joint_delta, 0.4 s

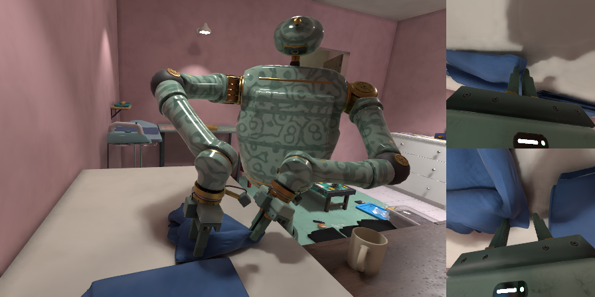R joints 97 32 -123 84 113 -80 140, 502 -251 885, -5 -18 -98, 90 42 -12, 48. L joints 57 8 -79 90 72 -78 35, 419 -113 873, 13 -45 -88, 90 43 -8, 8. Torso joints 369. Base. Camera 976 -158 1227, -97 -9 -22, -11 99 7

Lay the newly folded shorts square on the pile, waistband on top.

R473491500481480519494500 L500500500500500500500498 B500500500
